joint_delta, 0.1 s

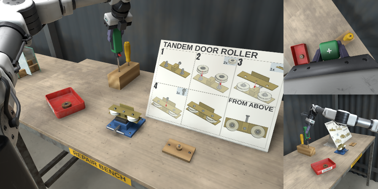R joints -23 107 92 69 103 93 93, 924 -61 1089, 37 33 -87, 67 -74 0, 42. Torso joints 660. Base. Camera 43 -295 1338, 84 12 -53, 11 -99 -4

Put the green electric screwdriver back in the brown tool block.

R496481504514516492487490 T498 B500500500
